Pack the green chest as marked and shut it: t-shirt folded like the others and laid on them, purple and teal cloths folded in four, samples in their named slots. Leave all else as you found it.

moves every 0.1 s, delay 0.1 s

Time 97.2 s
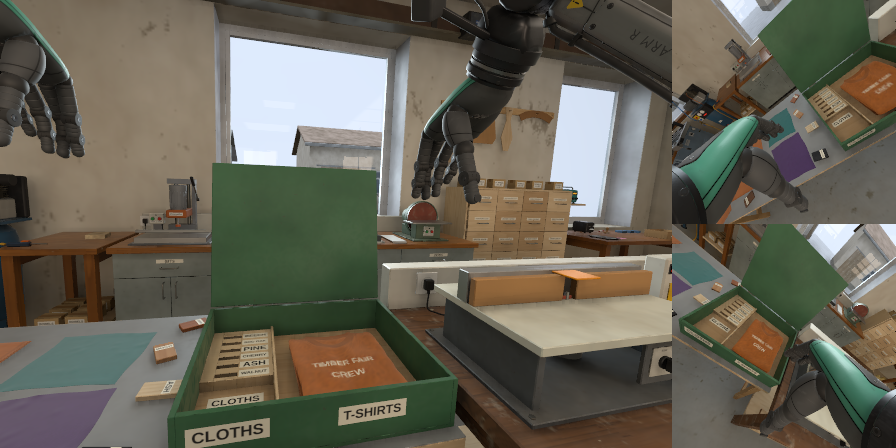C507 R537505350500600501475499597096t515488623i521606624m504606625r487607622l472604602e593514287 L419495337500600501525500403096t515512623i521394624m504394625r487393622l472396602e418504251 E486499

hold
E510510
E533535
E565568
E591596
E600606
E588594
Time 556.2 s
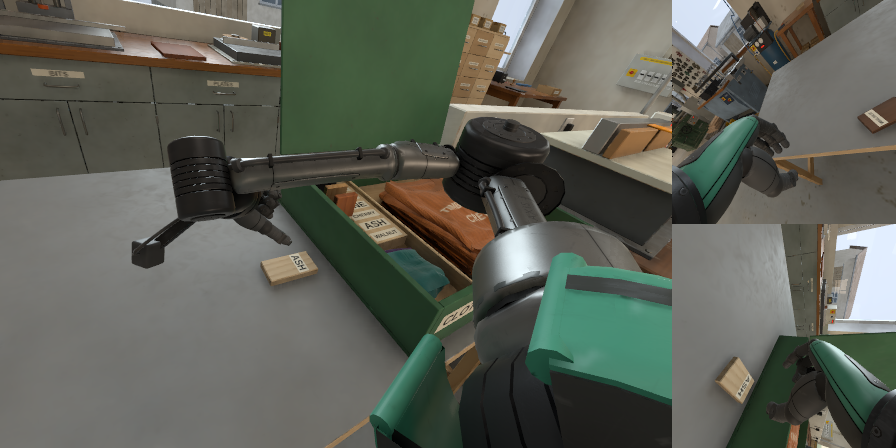C534 R492580349560571537447500585038t515510624i515583625m506544574r490540566l479539560e558532335 L377564167488599507585514449035t515478624i521428625m504429625r487428622l472426609e475516108 E448526

R500533500
R500524500
R500515499
R500506500
hold
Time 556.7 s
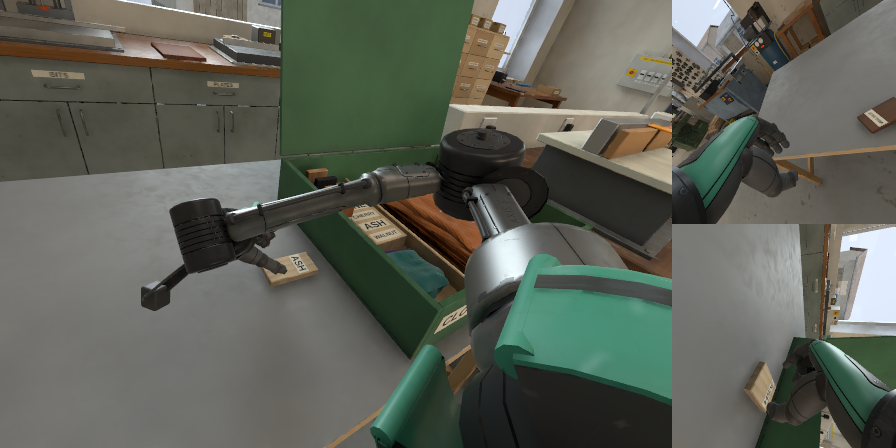C534 R492594349560571537447500585038t515510624i515583625m506544574r490540566l479539560e554536336 L377564167488599507585514449035t515478624i521428625m504429625r487428622l472426609e475516108 E448526

hold
hold
R500501499t500495500i500506500
R500502499t500491500i500509500
R500504499
R499506500500501500500
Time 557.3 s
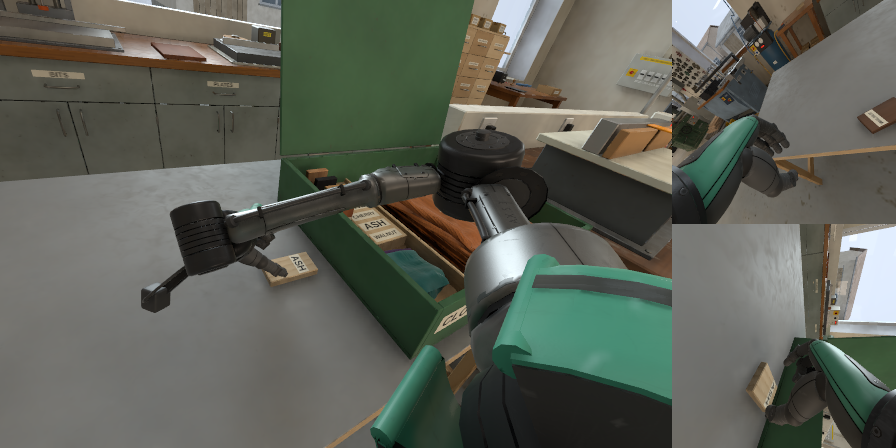C534 R492594349560571537447500585048t515504624i515590625m506544574r490540566l479539560e554537336 L377564167488599507585514449035t515478624i521428625m504429625r487428622l472426609e475516108 E448526

R499508500
R500509500500501500500
R500509500500501500500
R500510500
R500511499
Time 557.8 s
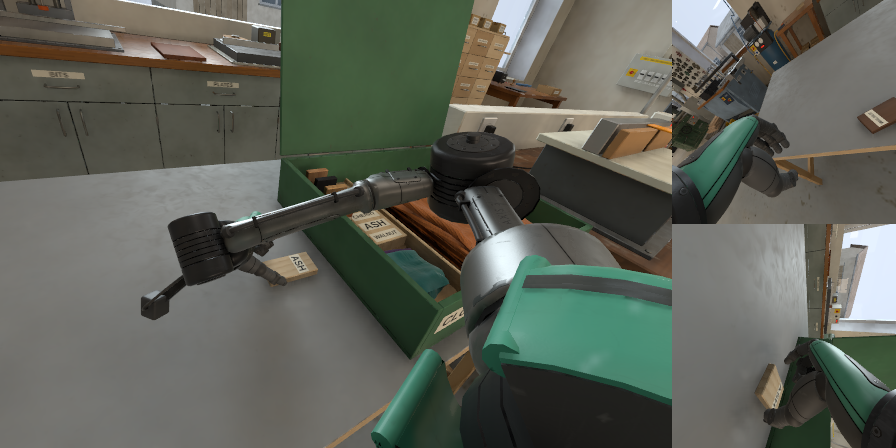C534 R491598349560571536449500586052t515501624i515592625m506544574r490540566l479539560e553538336 L377564167488599507585514449035t515478624i521428625m504429625r487428622l472426609e475516108 E448526

R500511499
R500509500
R500507500
R501504500
hold
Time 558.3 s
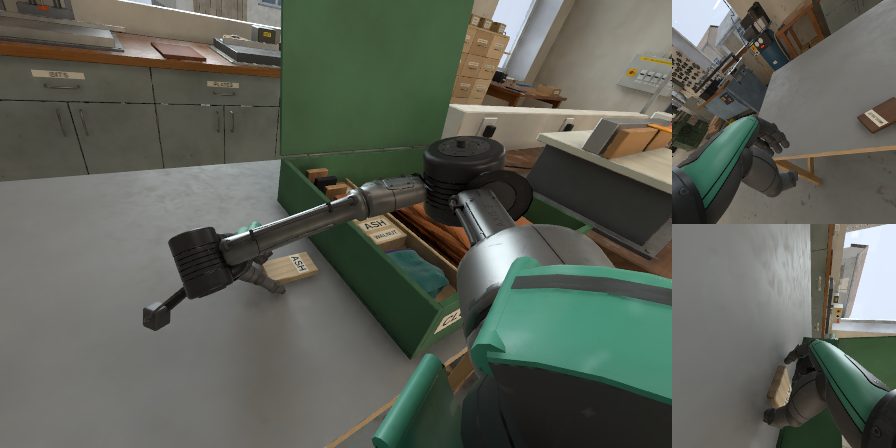C534 R491603349560571536449500586052t515501624i515592625m506544574r490540566l479539560e551540336 L377564167488599507585514449035t515478624i521428625m504429625r487428622l472426609e475516108 E448526

hold
hold
Rt500506500i500494500
hold
Rt500506500i500494500
Rt500505500i500494500
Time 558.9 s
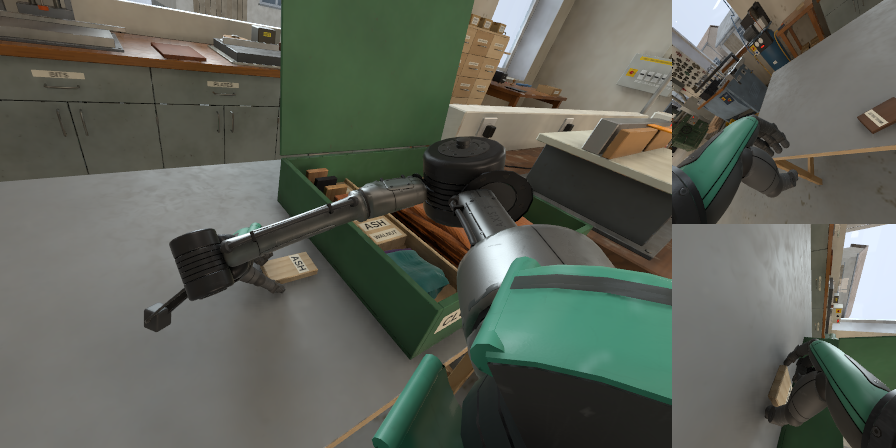C534 R491603349560571536449500586045t515506624i515587625m506544574r490540566l479539560e551540336 L377564167488599507585514449035t515478624i521428625m504429625r487428622l472426609e475516108 E448526

Rt500505500i500494500
Rt500505500i500494500
Rt500504500i500495500
Rt500504500i500495500
Rt500499500i500499500
Rt501508499i501491499m500500499r500500499l500500499
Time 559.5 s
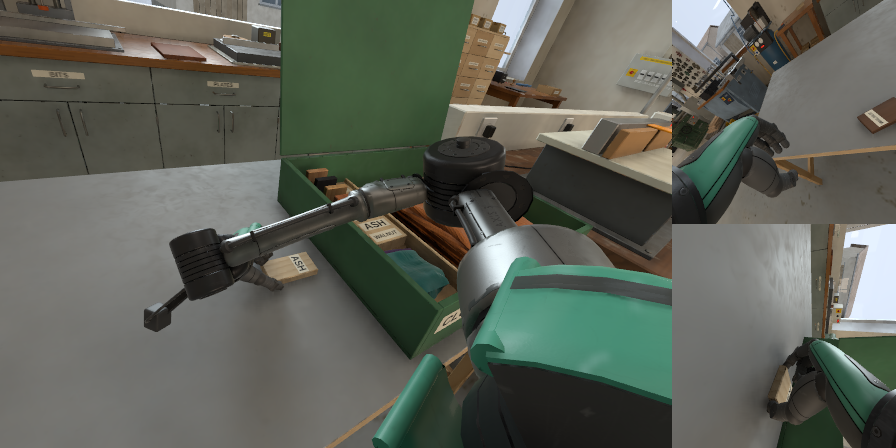C534 R491603349560571536449500586035t515511624i515579625m506544574r490540566l479539560e551540336 L377564167488599507585514449035t515478624i521428625m504429625r487428622l472426609e475516108 E448526

Rt502519498i502482497m500500497r500500497l501500497
Rt502527496i503475495
Rm500500497r500500497l501501497
Rt502527495i503473494m500500497r500500497l501500497
Rm500500497l500500498
Rm500500497r500500497l500500498
hold
R500499500m500500497r500500497l500501498
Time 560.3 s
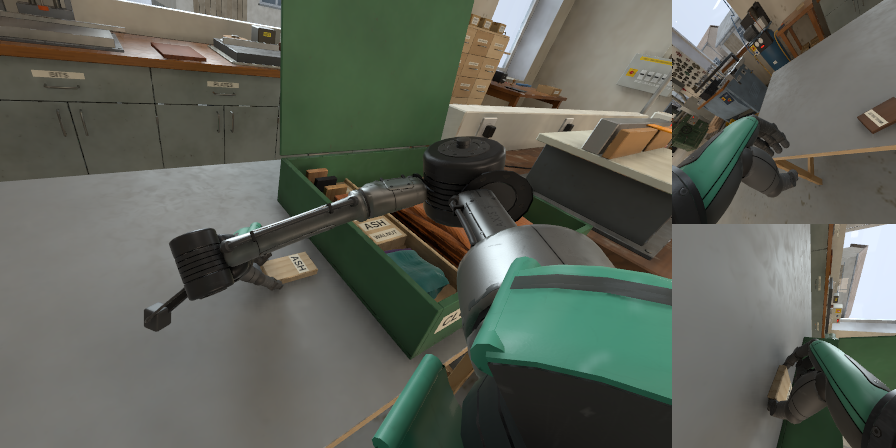C534 R491603349560571536449500586032t515514624i516578625m506544567r491540560l479539554e551540336 L377564167488599507585514449035t515478624i521428625m504429625r487428622l472426609e475517108 E448526

R499494500
R498486499m500500497r499501498l500501498
R498475499e501489499
R498467498
R498459498t502527494m500501499r500501499l500501499
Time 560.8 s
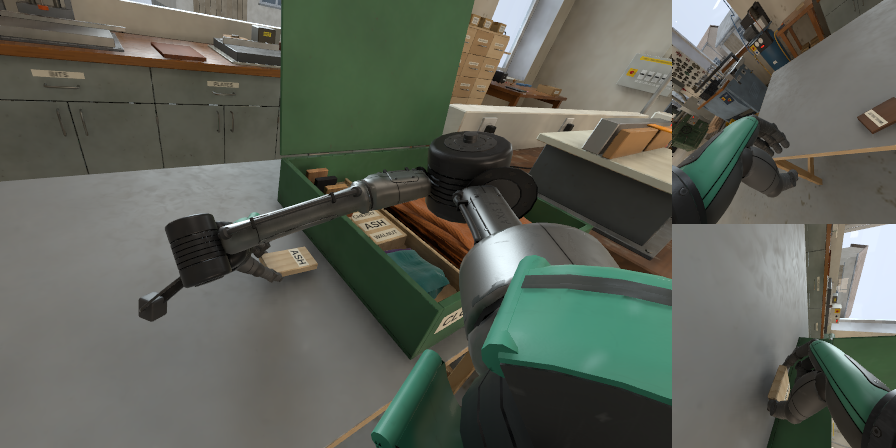C534 R491596349560571536449500586032t515514625i516578625m506544564r490540557l479541552e552538336 L377564167488599507585514449035t515478624i521428625m504429625r487428622l472426609e475516108 E448526

R500455498499501501500
R503453498497505505500
R506457495495508509500r500502499
R508465494494510512500
R507473494494511513500e514492496
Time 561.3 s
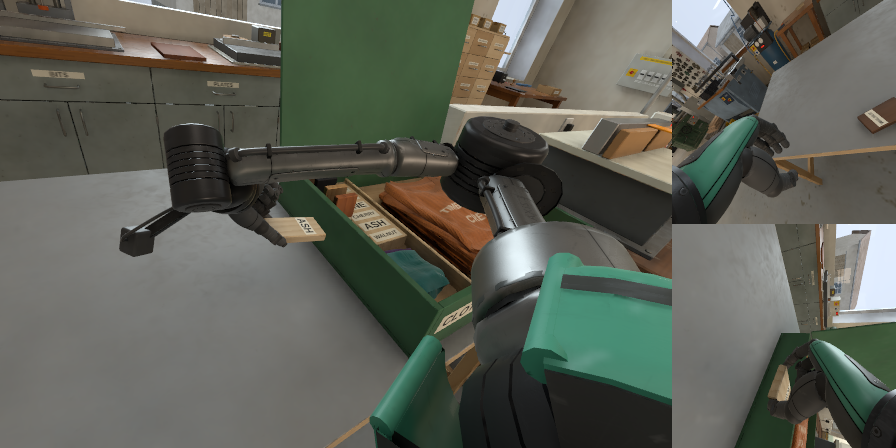C534 R492575347556578529455500589032t515514624i516578625m506545563r490542556l478541551e557532335 L377564167488599507585514449035t515478624i521428625m504429625r487428622l472426609e475517108 E448526

R506479495494512514500e514494497
R505481495495512514500e513496495
R505485496495512514500e513499496
R504485498496512514500
R503487499496512515500
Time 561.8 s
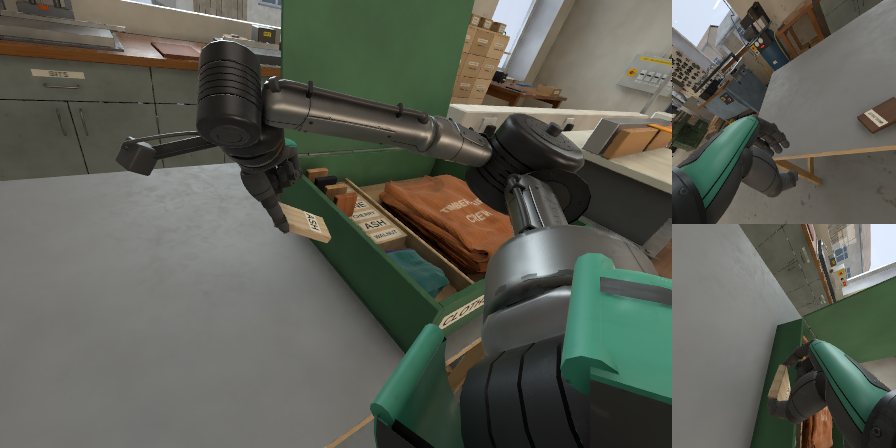C534 R494566344539592511474500596032t515514624i516578625m506545563r490543556l478541551e565530333 L377564167488599507585514449035t515478624i521428625m504429625r487428622l472426609e475517108 E448526

R503489500497513515500
R503491502498513514500
R503492504498513514500
R504492506499513514500
R504492507500514514500
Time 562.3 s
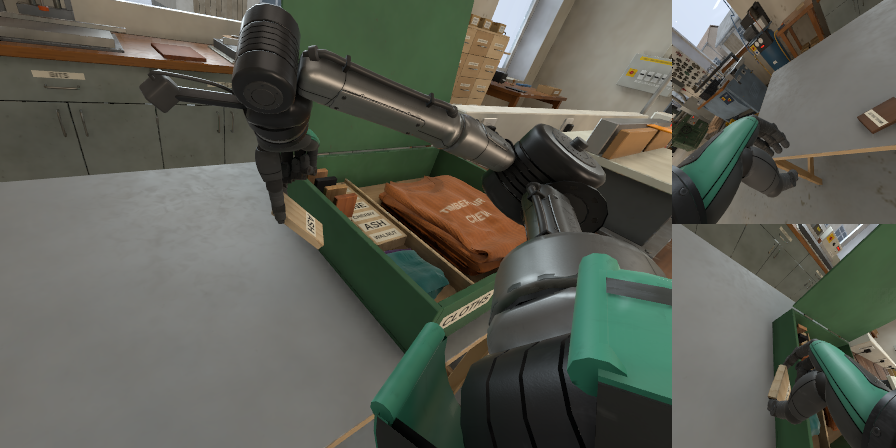C534 R495562344515599500495500600032t515514624i516578625m506545563r490543556l478541551e571532331 L377564167488599507585514449035t515478624i521428625m504429625r487428622l472426609e475517108 E448526

R505491508501514513500
R505491509501514513500
R507491511502514513500
R508491513503514513500
R509490515503514513500
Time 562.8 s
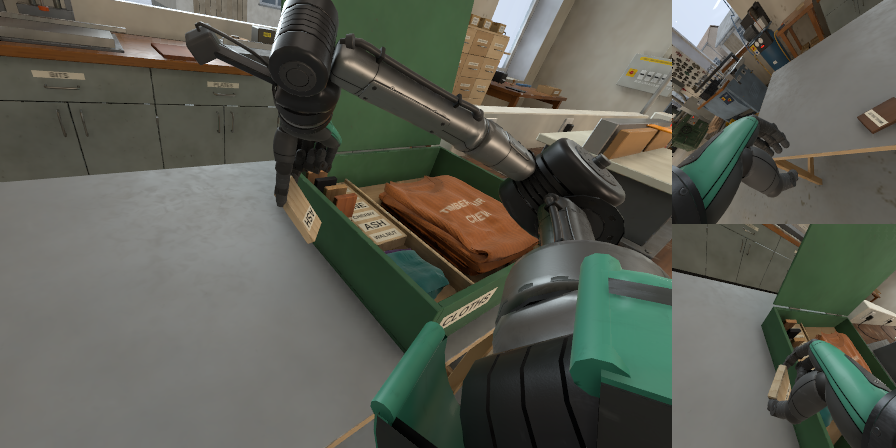C534 R497558349492600502520500598032t515514624i516578625m506545563r490543556l478541551e577534328 L377564167488599507585514449035t515478624i521428625m504429625r487428622l472426609e475517108 E448526

R510490515504514513500
R511490516505514512500
R512490517505514512500
R515491519505514512500t503527495
R517491520506515512500
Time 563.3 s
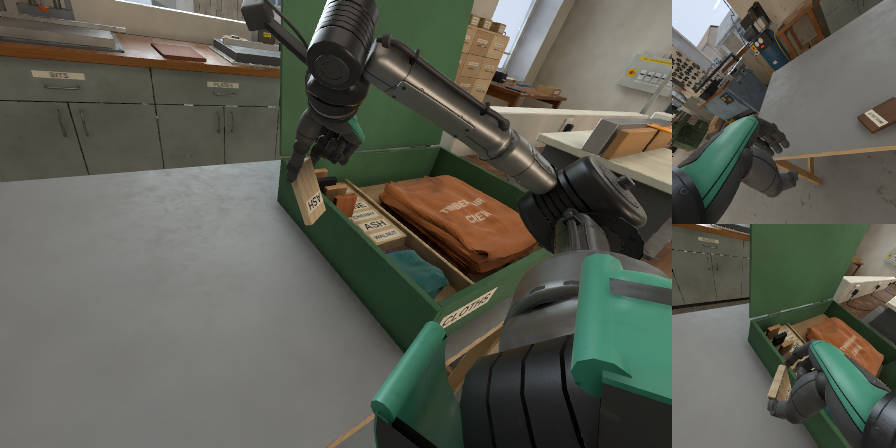C534 R501552358472595513543500590032t515514624i516578625m506545563r490543556l478541551e583537325 L377564167488599507585514449035t515478624i521428625m504429625r487428622l472426609e475517108 E448526

R519491520507515511500
R521491520508514511500
R525493520508514510500e516512488
R527493520508515510500e515513486
R529494520509515510500e514513486
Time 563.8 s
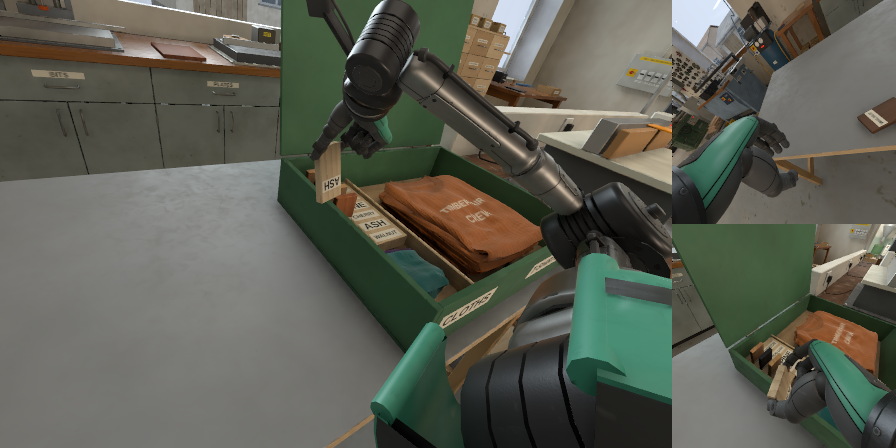C534 R512548368460586533564500577032t516514625i516578625m506545563r490543556l478541551e590541319 L377564167488599507585514449035t515478624i521428625m504429625r487428622l472426609e475516108 E448526

R531494520510515509500e514513484
R534497519510514508500e514514483
R534500518509514508500
R527514513507511506500
R517530508505507503500
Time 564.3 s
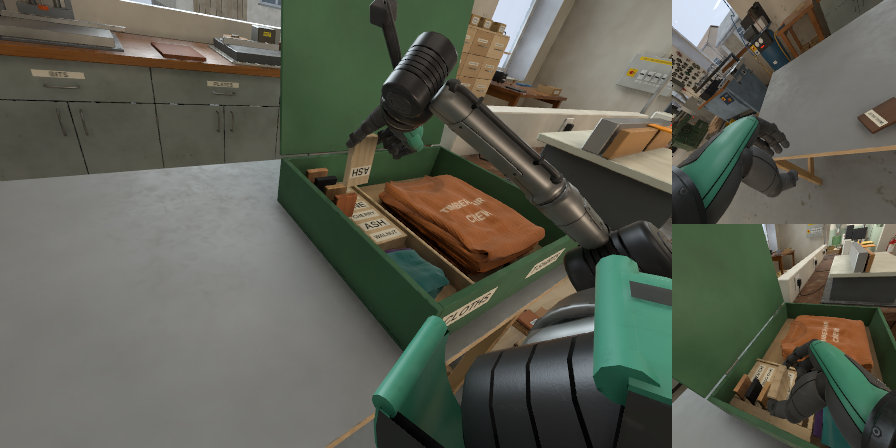C534 R528546379459572556581501559032t516514625i516578625m506545563r490543556l478541551e598548312 L377564167488599507585514449035t515478624i521428625m504429625r487428622l472426609e475517108 E448526

R508541504503503501500
R503546501
R500544499e506504489
R500538499e504505492
R500528499
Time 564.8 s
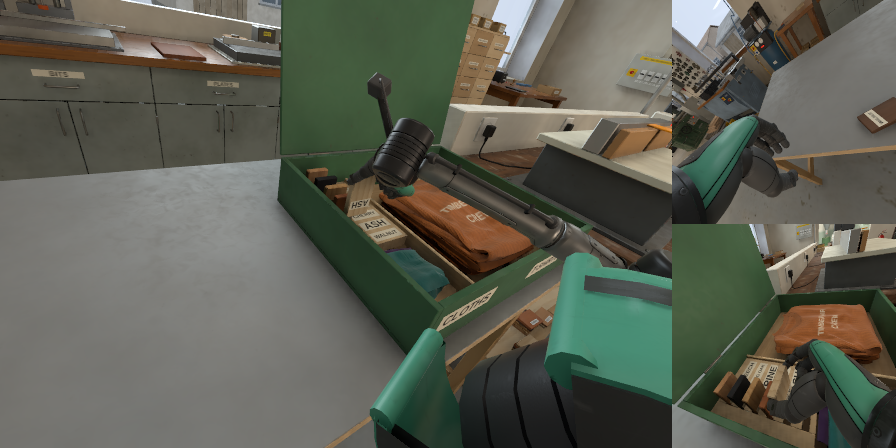C534 R531566381460570560583500556032t516514625i516578625m506545563r490543556l478541551e604551303 L377564167488599507585514449035t515478624i521428625m504429625r487428622l472426609e475516108 E448526

R500520499
R500511499
hold
hold
hold
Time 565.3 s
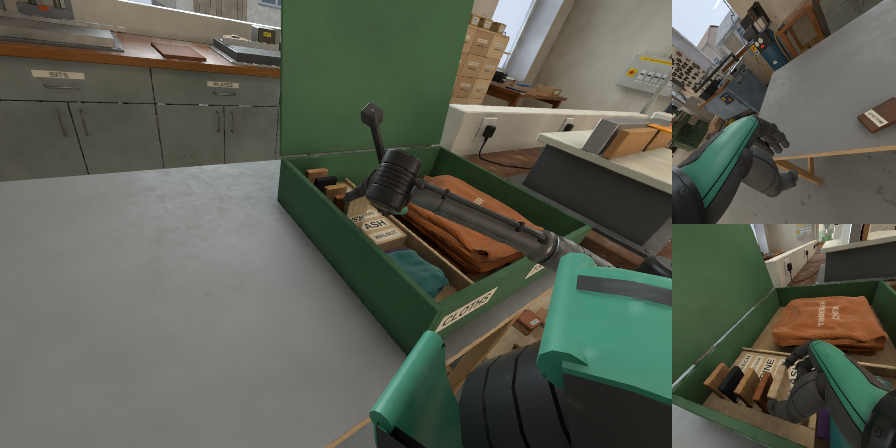C534 R530574381460569560583500556032t516514625i516578625m506545563r490543556l478541551e605552302 L377564167488599507585514449035t515478624i521428625m504429625r487428622l472426609e475516108 E448526

R500500500499500501500
R500502500498500501500
R500503500498500500500
R500503500
R500503500
R500503500
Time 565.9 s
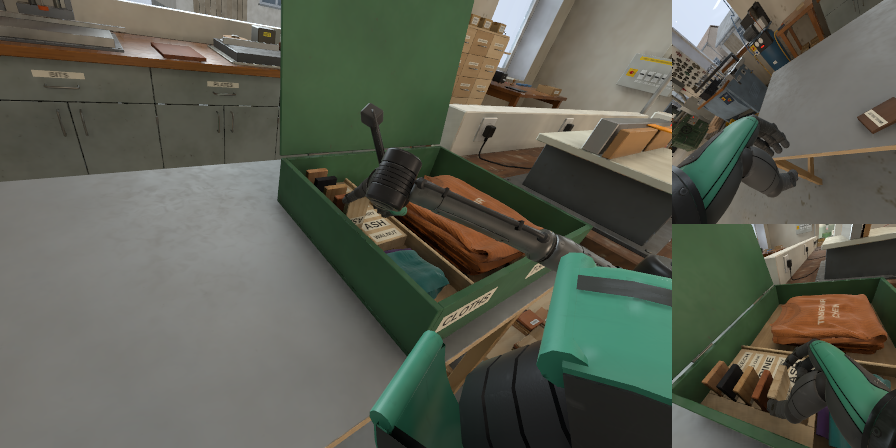C534 R530575381460571558583501556032t516514625i516578625m506545563r490543556l478541551e605552302 L377564167488599507585514449035t515478624i521428625m504429625r487428622l472426609e475516108 E448526

R501503500
R500504500
R500504500
R500503500
hold
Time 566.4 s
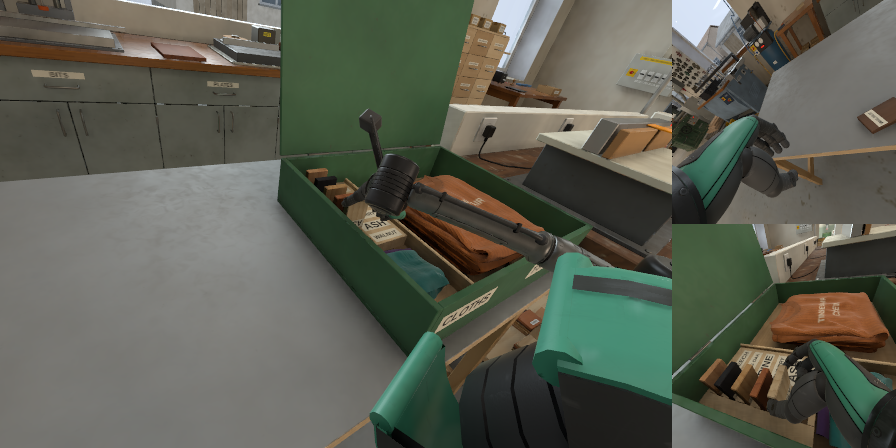C534 R530577381460571558583501556032t516514625i516578625m506545563r490543556l478541551e605552302 L377564167488599507585514449035t515478624i521428625m504429625r487428622l472426609e475516108 E448526

hold
hold
R500502499
R500504499
R500506500
R500506500
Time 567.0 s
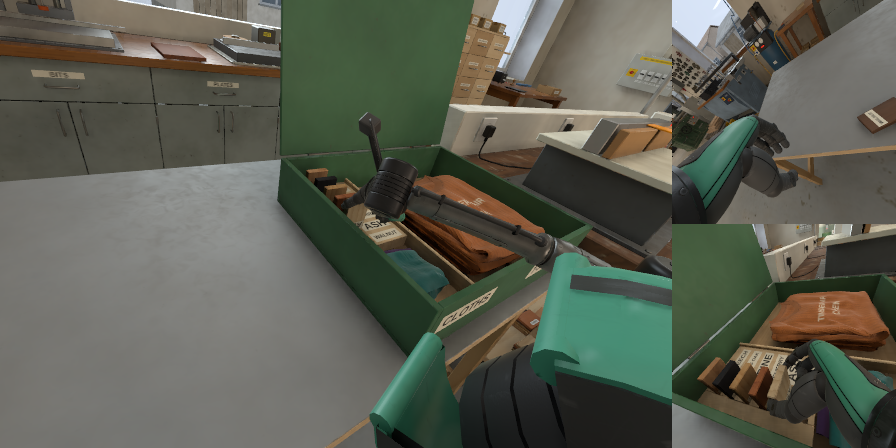C534 R530578380460571558583501556032t516514625i516578625m506545563r490543556l478541551e605552302 L377564167488599507585514449035t515478624i521428625m504429625r487428622l472426609e475516108 E448526

R500507500
R500507500
R500506500
R500505500
hold
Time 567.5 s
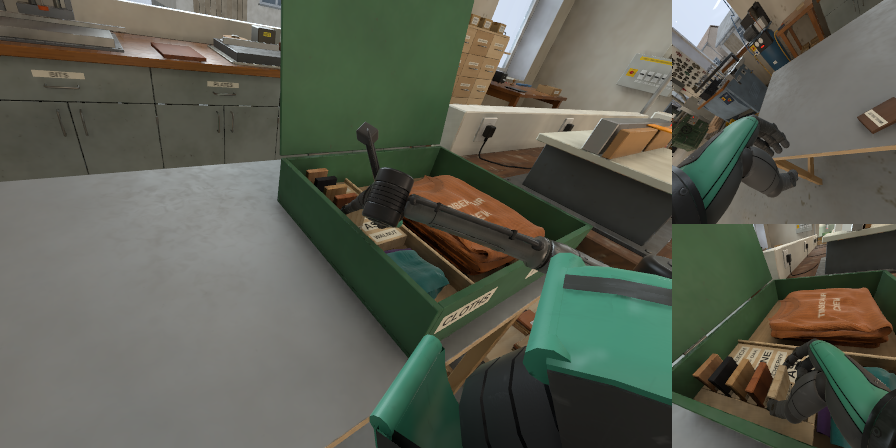C534 R530582381460571558583501556032t516514625i516578625m506545563r490543556l478541551e605551302 L377564167488599507585514449035t515478624i521428625m504429625r487428622l472426609e475516108 E448526

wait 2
Rt501514498i500486498
Rt499500500i500499500
Rt500499500i500501500
Rt500499500i500502500
Rt500499500i500502500
Rt500498500i500502500
R500500500t500496500i500503500
Ri500502500m500500501
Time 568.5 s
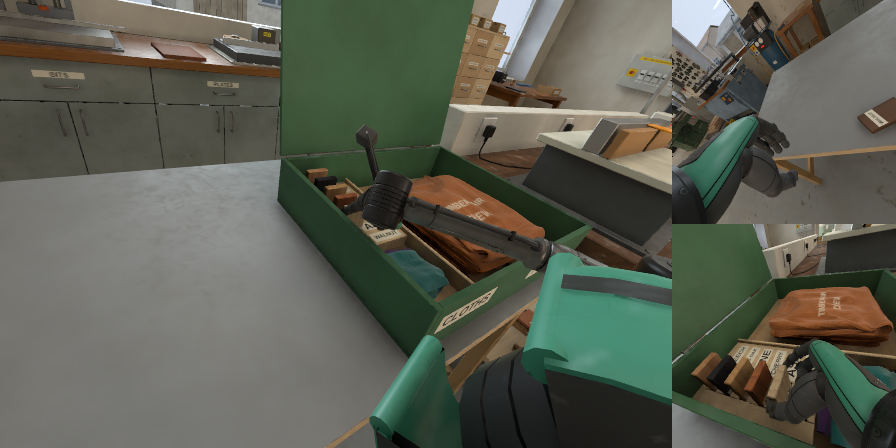C534 R530582381460571558583501556037t516511625i516581625m506545563r490543556l478541551e605551302 L377564167488599507585514449035t515478624i521428625m504429625r487428622l472426609e475516108 E448526

Rt500499500m500499505r500497503l501498503
Rt499501500i499500500m500500506r500498506l500498505
Rm500500506r500499505l500499504
Rm500500506r500500503l500500502
Rt500501500m500499505r500500502l500500502
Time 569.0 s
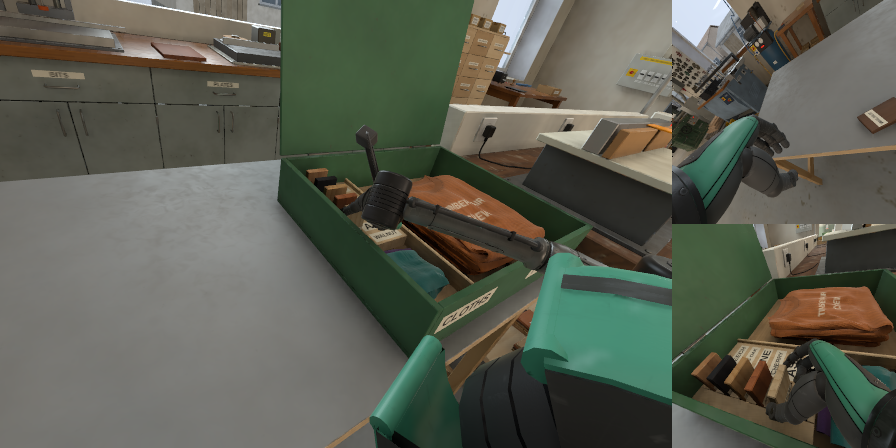C534 R530583381460571558583501556039t515509625i515583625m506544570r490541561l478540555e605551302 L377564167488599507585514449035t515478624i521428625m504429625r487428622l472426609e475516108 E448526

R500498500r500500502
R500492500r500500502
R500484500m500500501r500500502l501500502
R500473500r500500502
R499464500r500500502e497504504
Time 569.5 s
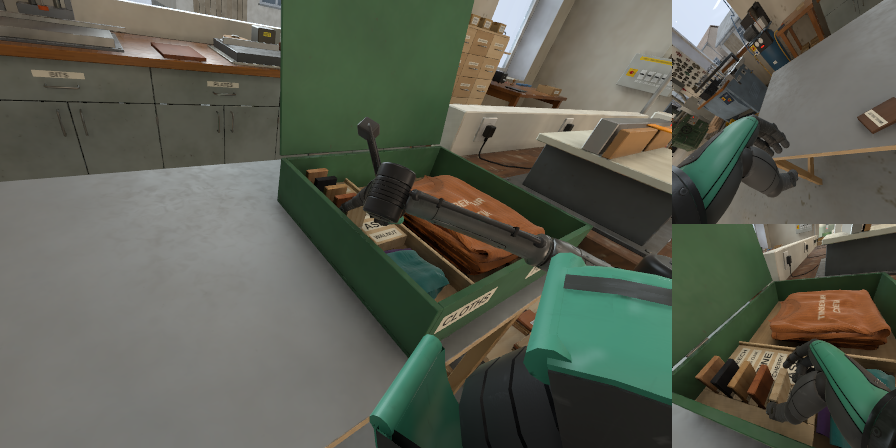C534 R530578381460571558583501556038t515510625i515583625m506543574r490541564l479539558e605551302 L377564167488599507585514449035t515478624i521428625m504429625r487428622l472426609e475516108 E448526

R493458498500498500500l500500501
R485457496499496499500
R470467492498492498500
R458478489497489498500l500500501
R451487486497487497500
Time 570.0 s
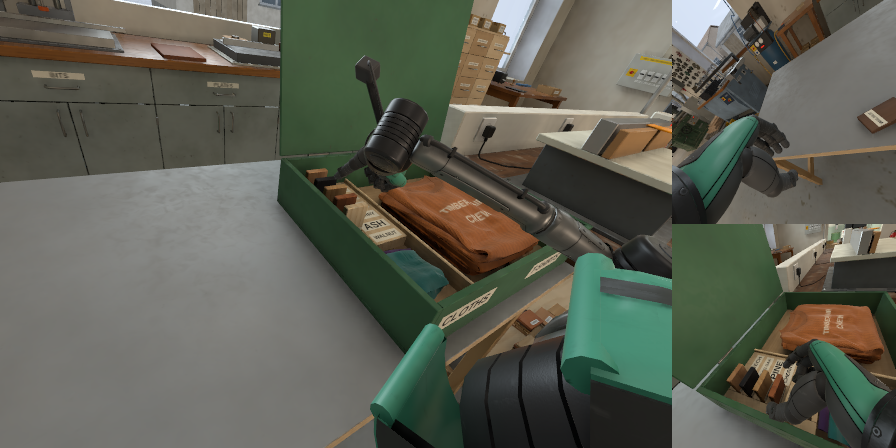C534 R522560378457572554579501562038t515510625i515583625m506543574r490541566l479539559e601550308 L377564167488599507585514449035t515478624i521428625m504429625r487428622l472426609e475517108 E448526

R450490484497487497500
R450493482497486497500
R451495481498486498500
R451496480498486498500
R452497478498486498500
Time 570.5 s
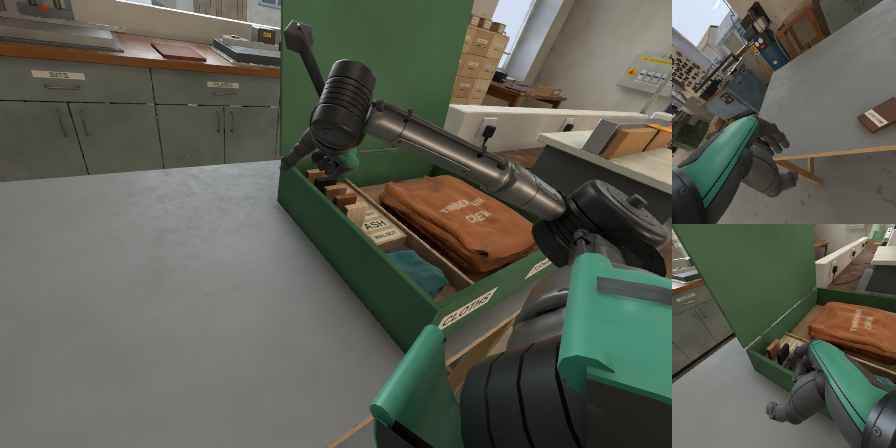C534 R497557369449577539562501578038t515510625i515583625m506543574r490541566l478539560e589542321 L377564167488599507585514449035t515478624i521428625m504429625r487428622l472426609e475516108 E448526

R453498476499485498500
R454500474499485499500
R455501472499486499500
R456501471500486499500e471485512 Le501500500
R457502470500486499500e471484510
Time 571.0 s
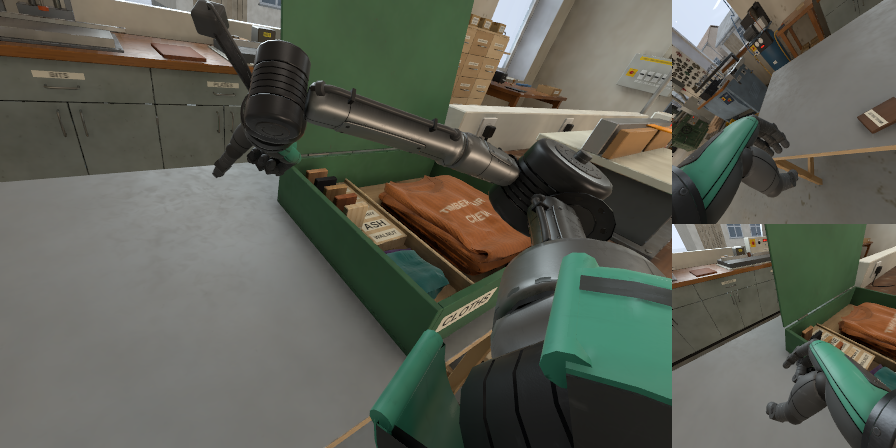C534 R473556356444579525542501591038t515510625i515583625m506543574r490541566l478539560e574535329 L377564167488599507585514449035t515478624i521428625m504429625r487428622l472426609e475516108 E448526

R458502469500486500500
R459503467499486500500
R460503465500486500500
R461503464500487500500e466489504
R461503464500487500500e466488503
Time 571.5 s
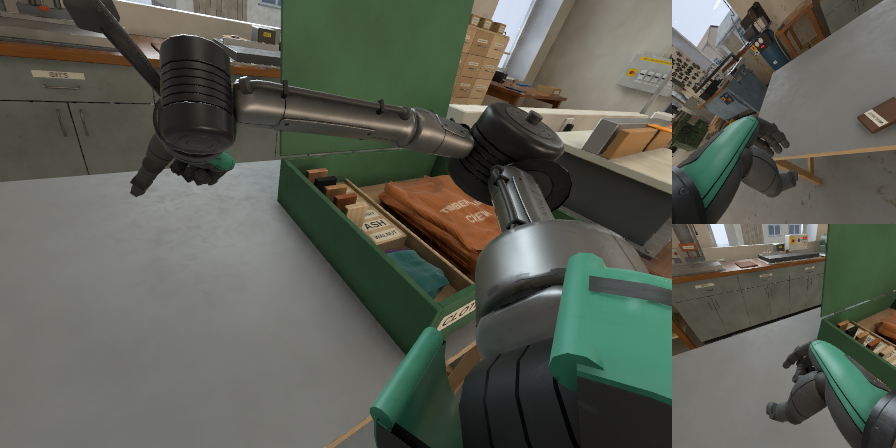C534 R452558339441580511519501598038t515510625i515583625m506543574r490541566l478539560e558529334 L377564167488599507585514449035t515478624i521428625m504429625r487428622l472426609e475516108 E448526

R462504464500486499500e464490501
R463504462500486499500e466493501
R464505461500486500500e465494499
R465505460500486500500e466495497
R466505460500486500500e467496496
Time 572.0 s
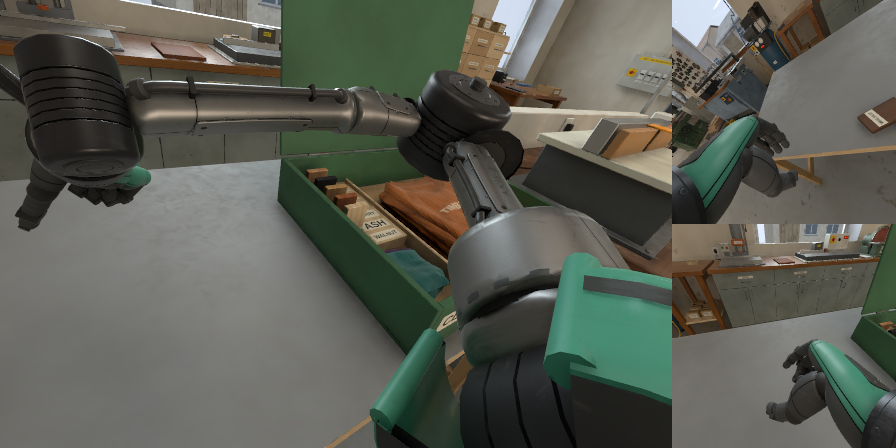C534 R433560319441581497495500600038t515510625i515583625m506543574r490541566l478539560e540524334 L377564167488599507585514449035t515478624i521428625m504429625r487428622l472426609e475516108 E448526

R467505459500486500500e466497494
R468506458500486500500e467498493
R469506457500486500500e466499491
R471506456500486501500e468500490
R472507456500486501500e470502490
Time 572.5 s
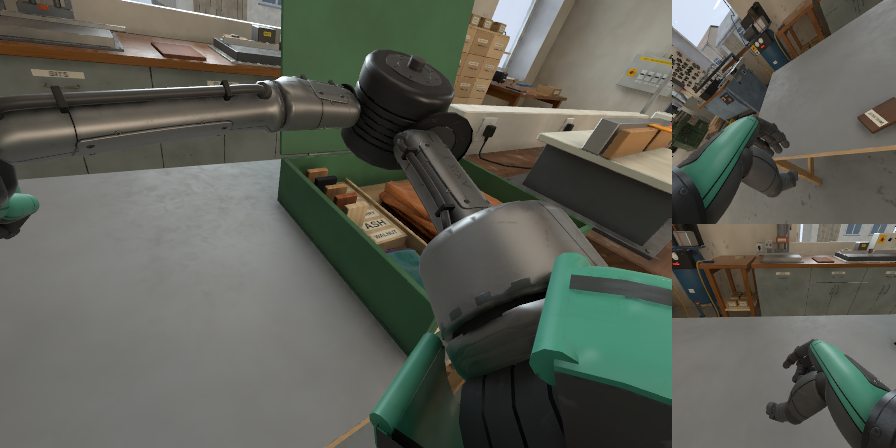C534 R417563297444581483472500596038t515510625i515583625m506543574r490541566l478539560e523522331 L377563167488599507585514449035t515478624i521428625m504429625r487428622l472426609e475516108 E448526

R474506454500485501500e470500487
R477508453500485501500
R480509452500486501500
R482510451499486501500e473504485
R483510451499486501500
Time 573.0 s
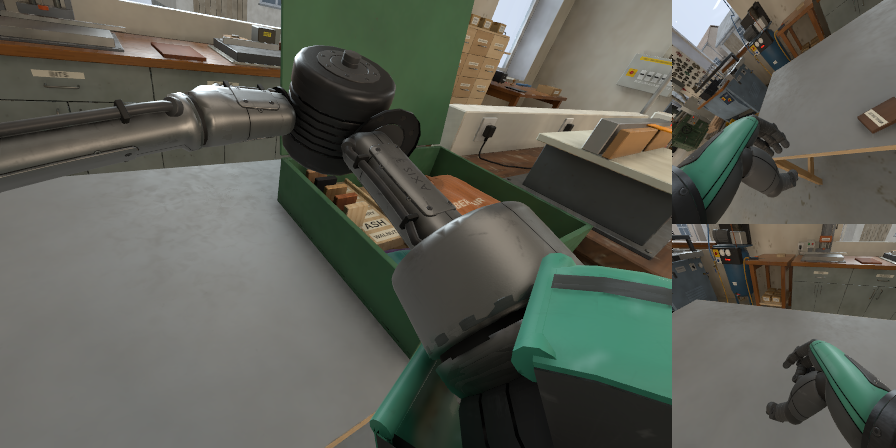C534 R405567273449581470449500586038t515510625i515583625m506543574r490541566l478539560e507523324 L377564167488599507585514449035t515478624i521428625m504429625r487428622l472426609e475516108 E448526

R485511451499486501500
R487511450500487501500
R488512450500487501500e475507480
R490515450499487501500e476506478
R491517450499487501500
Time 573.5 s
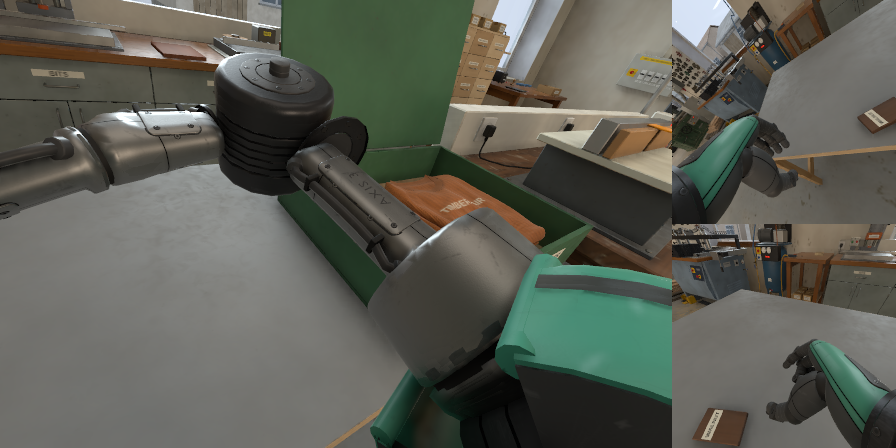C534 R398573248457580458430500572038t515510625i515583625m506543574r490541566l478539560e494526315 L377564167488599507585514449035t515478624i521428625m504429625r487428622l472426609e475516108 E448526

R493521452499488501500
R494526456499489501500
R497532470499492501500e486518485
R499535483499495501500e491517490
R500530494
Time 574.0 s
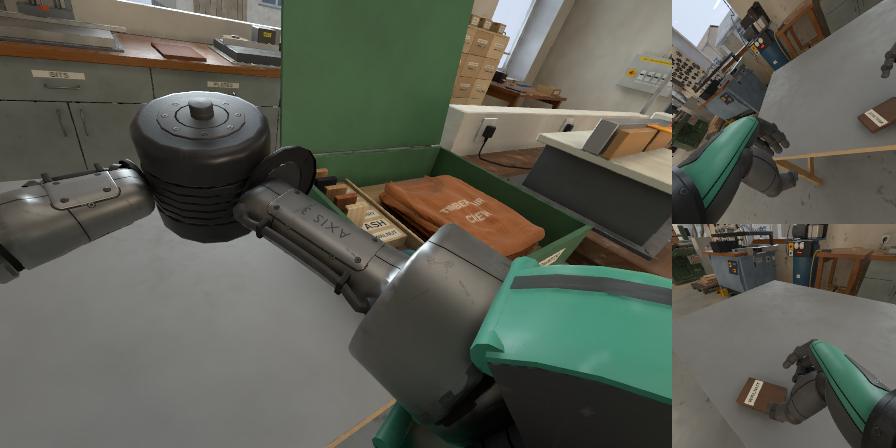C534 R396586227464579450419500558038t515510625i515583625m506543574r490541566l478539560e484534305 L377564167488599507585514449035t515478624i521428625m504429625r487428622l472426609e475516108 E448526

R501522499
R500512501
hold
R500500500
hold
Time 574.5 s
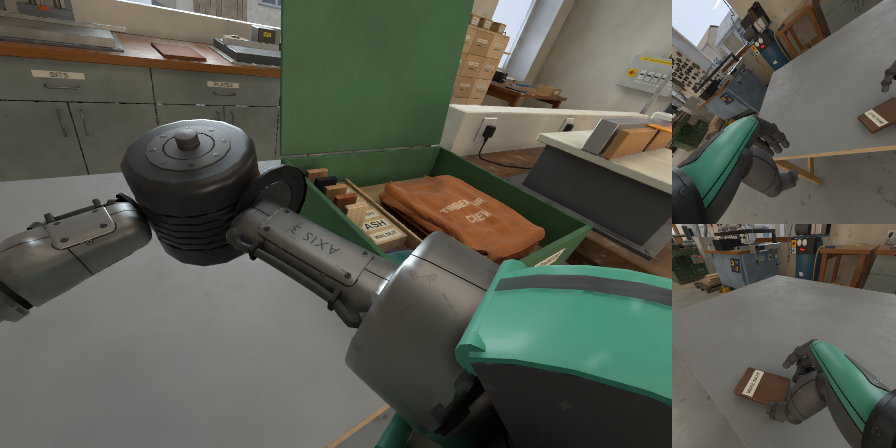C534 R395594226464578449418500557038t515510625i515583625m506543574r490541566l478539560e482539304 L377564167488599507585514449035t515478624i521428625m504429625r487428622l472426609e475516108 E448526

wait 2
R500500500t500497500i500504500
R499502500t500492500i500509500
R499504500501500499500t500492500
R499507499
R500508499501501500500i500502500
R500509499500501500500
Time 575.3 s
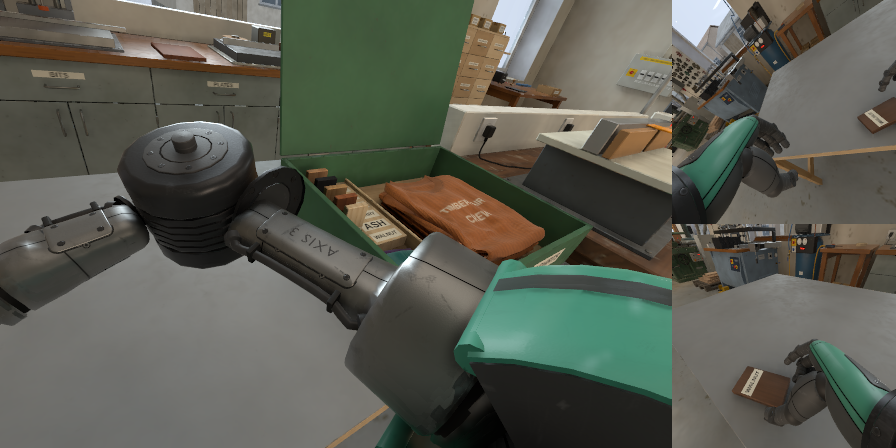C534 R395596226465579450418500557050t515502625i515591625m506543574r490541566l478539560e482540303 L377564167488599507585514449035t515478624i521428625m504429625r487428622l472426609e475516108 E448526

R500510500
R500511500
R500511500e499503498
R500509500
hold
